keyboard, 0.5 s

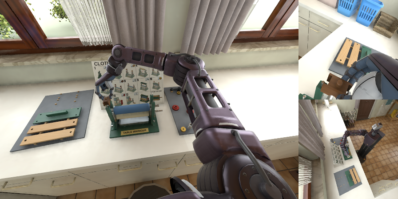R -195 348 351, 5 95 -32, -99 2 -10, 20, tips 12 24 104, 20 56 105, 5 56 105, -8 35 47, -18 35 42. Base. Head -28 46. Camera 559, 0 72 69, 100 0 0

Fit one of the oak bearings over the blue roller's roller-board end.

> f11 x15
